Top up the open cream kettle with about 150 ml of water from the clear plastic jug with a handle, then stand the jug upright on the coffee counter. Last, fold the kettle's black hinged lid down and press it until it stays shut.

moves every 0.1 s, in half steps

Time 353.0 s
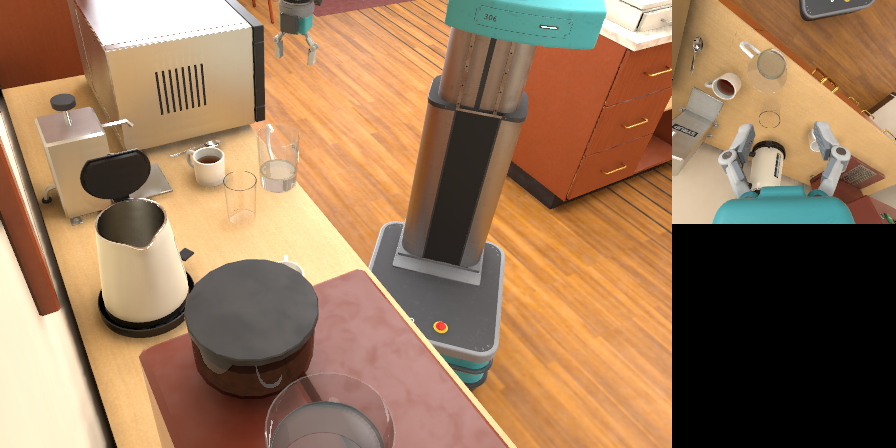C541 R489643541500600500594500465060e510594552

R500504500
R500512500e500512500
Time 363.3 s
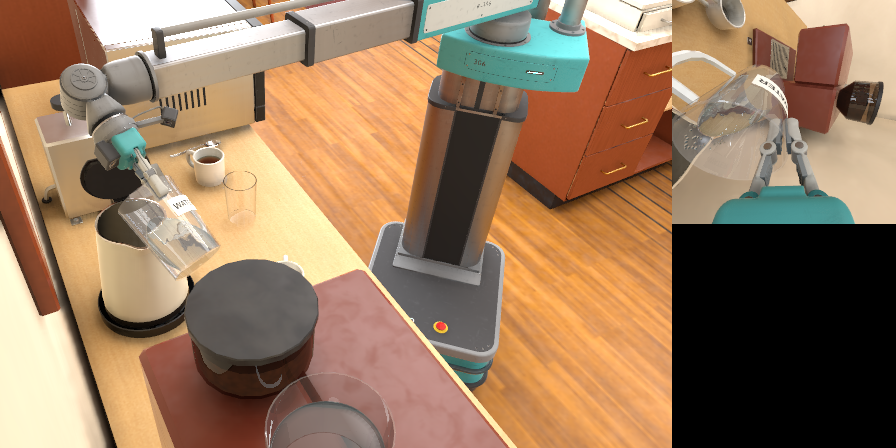C541 R442647431565551444536414464003e430622473

R497488503494500492500
R492476506489500487500
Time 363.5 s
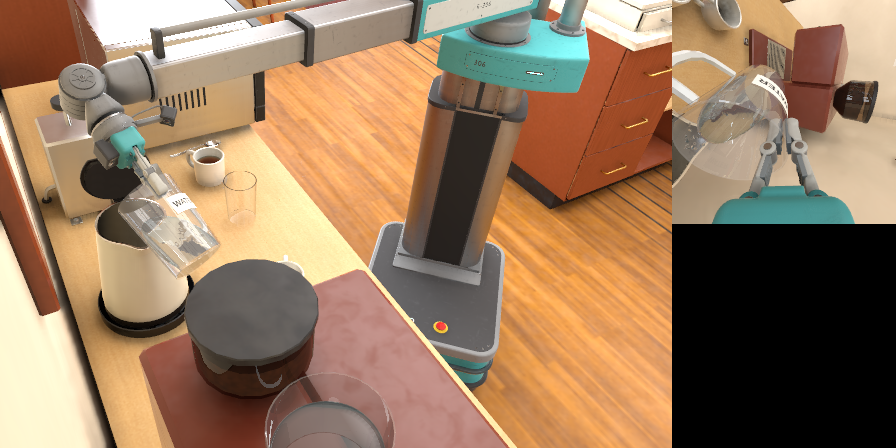C541 R442645432567547443533412467003e430622473

R490470508487500487500
R492470508489500487500
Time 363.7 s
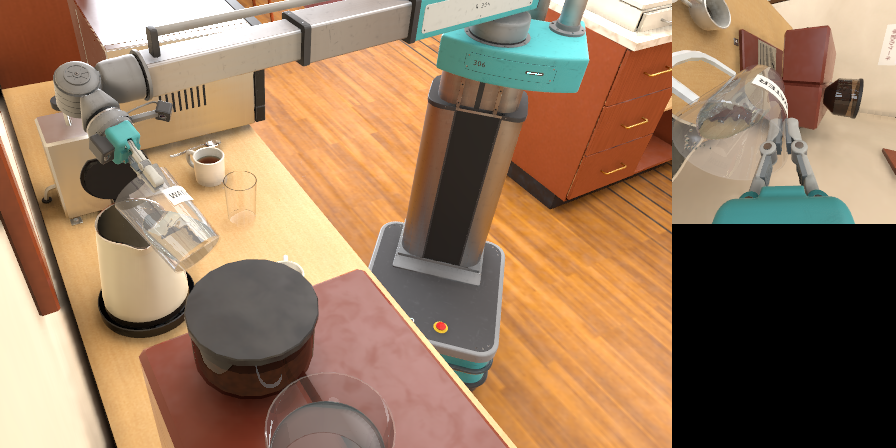C541 R440642433569541441529409471003e428622475

R494478507492500490500
R497484503495500495500
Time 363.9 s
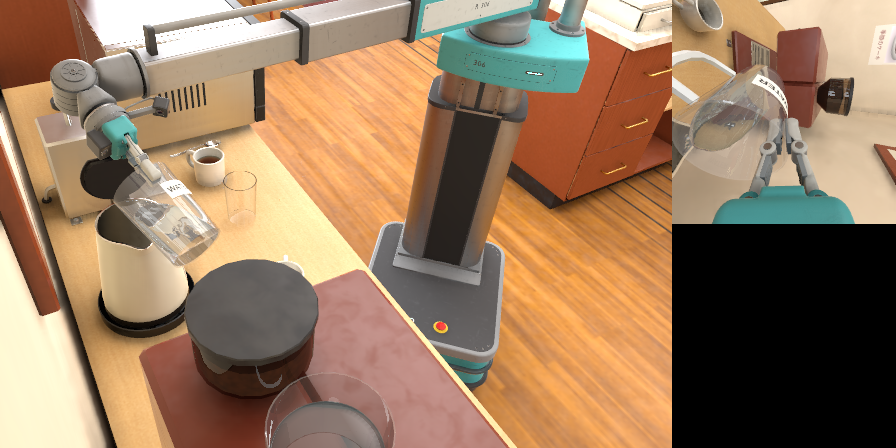C541 R440641433570537440526407473003e426622476

R497488503495500495500
R499488504495500495500
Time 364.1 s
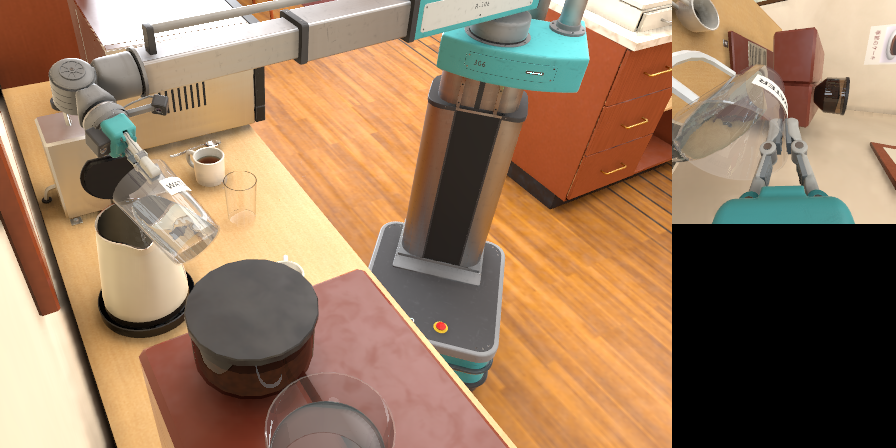C541 R440640433571535439525406475003e426622476

R497488503495500495500
R497488503497500495500
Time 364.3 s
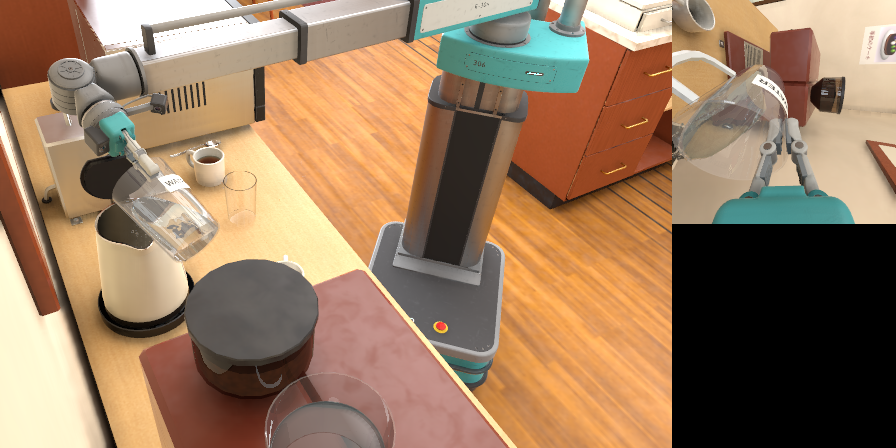C541 R439639434572533439523406476003e425622477

R497488503497500495500
R497486503495500495500
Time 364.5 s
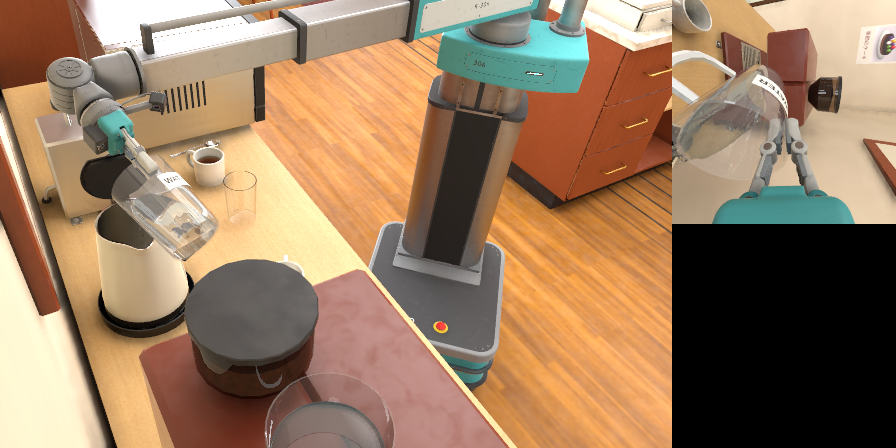C541 R439638434572531438521405477003e425622477

R497486503495500495500
R497486505495500495500
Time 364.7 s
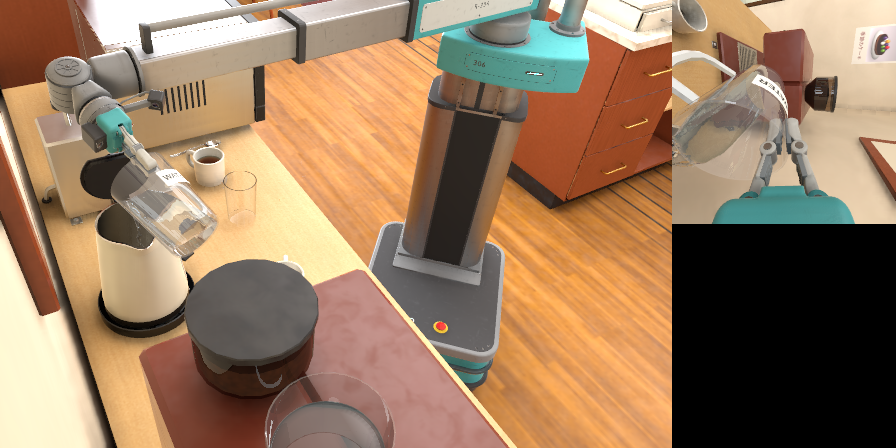C541 R439636434573529438520404479003e424622478

R497486505495500495500
R497486503495500495500
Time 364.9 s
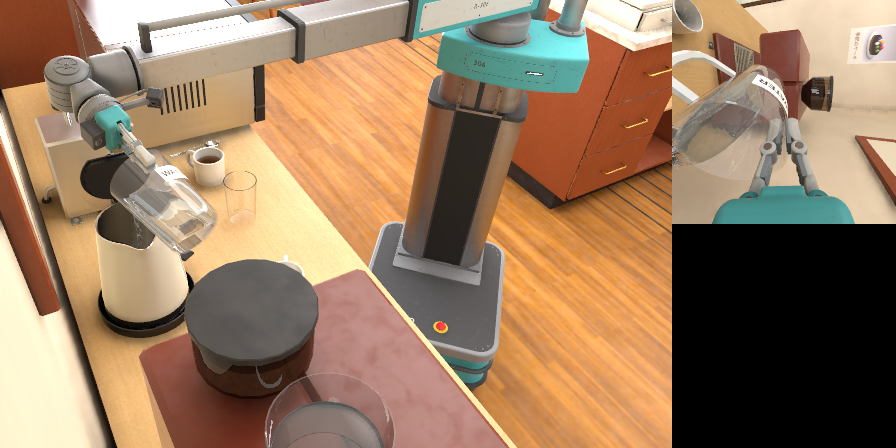C541 R438635435573526437518404480003e423622478

R497486503495500495500
R497486503495500495500
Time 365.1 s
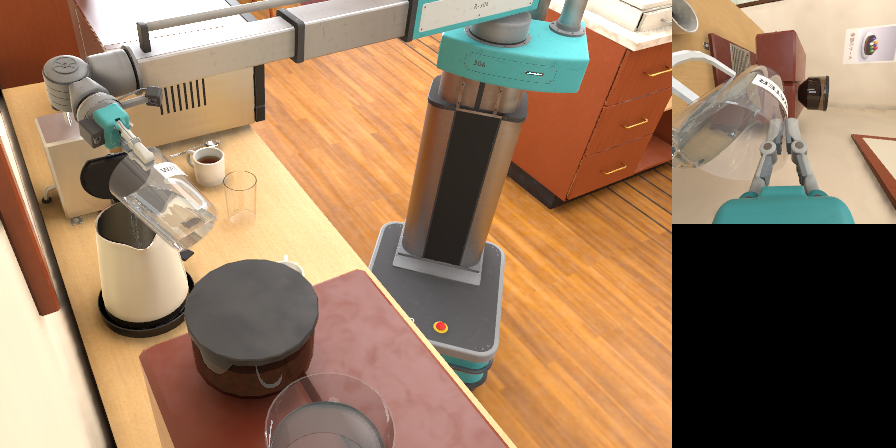C541 R438634435574524437516403482003e423622479

R495486505495500495500
R495484505495500495500
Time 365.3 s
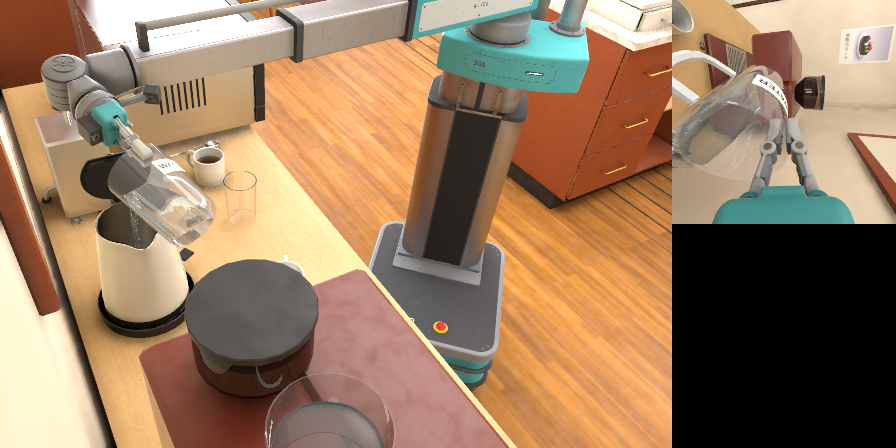C541 R437633435574522437514402484003e422622479

R497484505496500493500
R497484503494500492500
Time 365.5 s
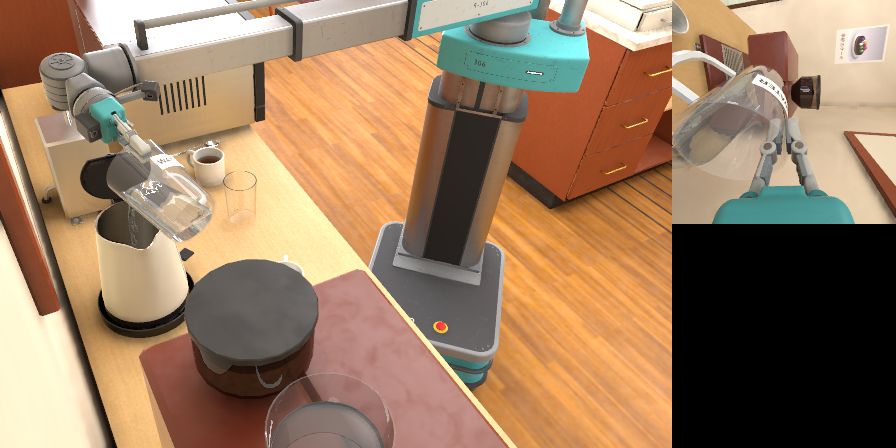C541 R437631436575519436512402485003e422622480

R497484505494500492500
R495484505494500492500
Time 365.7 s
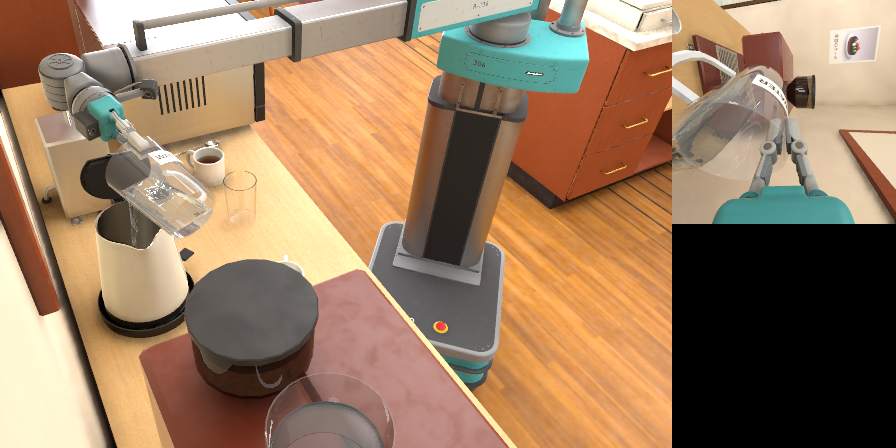C541 R436630436575515436509401487003e421622480

R497486503
hold
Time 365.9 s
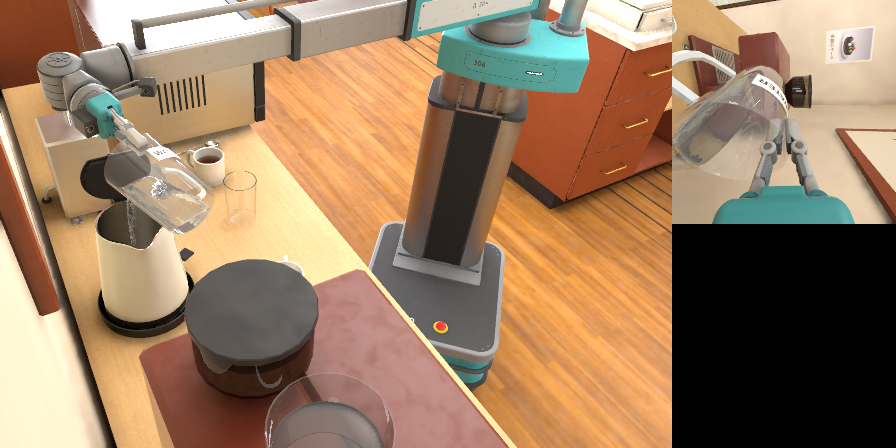C541 R436629437575514436508401488003e420622481

hold
hold
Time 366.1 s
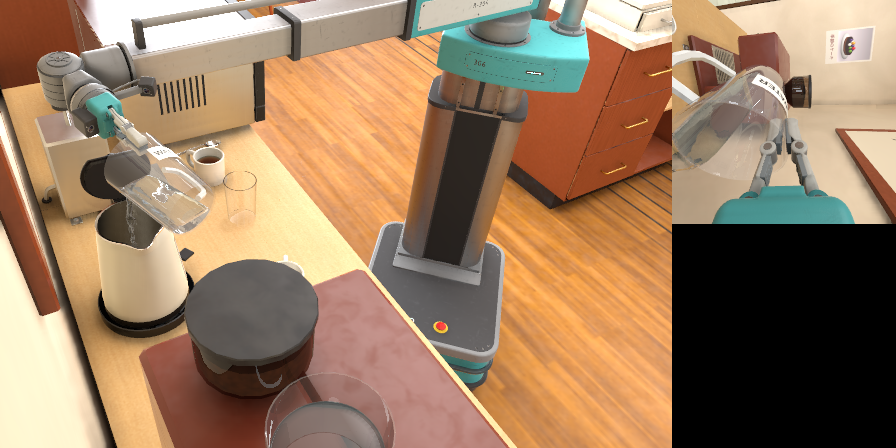C541 R436629437575514436508401488003e420622481

hold
hold
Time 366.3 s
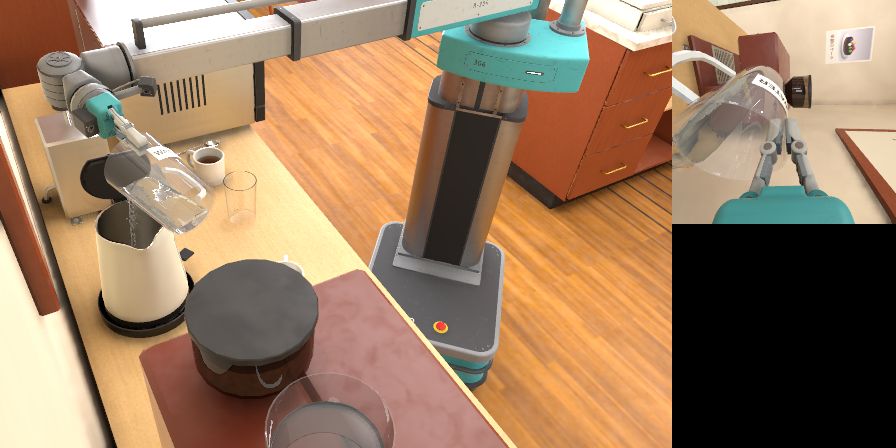C541 R436629437575514436508401488003e420622481

hold
hold
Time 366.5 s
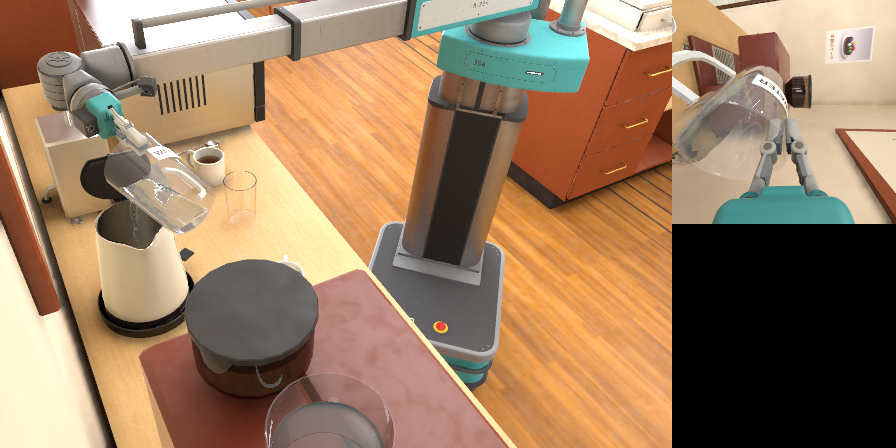C541 R436629436575514436508401488003e420622481

R515514506506498508500
R532532512513496515500
